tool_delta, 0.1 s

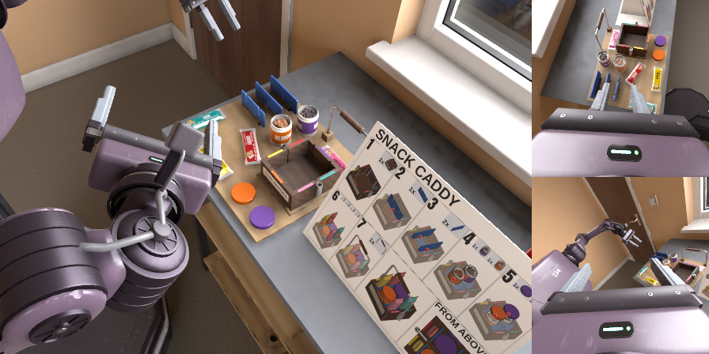R -120 387 393, -7 17 98, 90 43 -1, 110. L -86 632 915, 48 77 -42, -74 11 -66, 37. Base. Camera 894, 0 79 62, 100 0 0

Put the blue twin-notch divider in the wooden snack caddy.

R500500500500500500500 L485496552492497502483 B500500500
